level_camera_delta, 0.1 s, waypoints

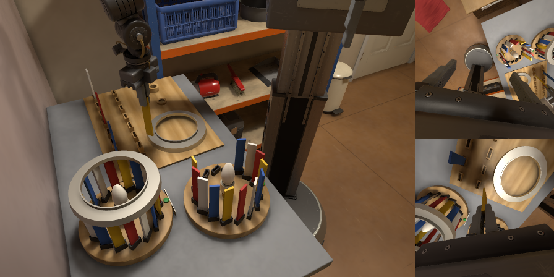R -182 514 713, -1 100 0, 45 1 89, 5. L 288 213 460, 0 100 0, -99 0 14, 110. Base. Camera 759, 0 68 73, 100 0 0

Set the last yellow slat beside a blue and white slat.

R585503461501452500495 L501501500 B500500500
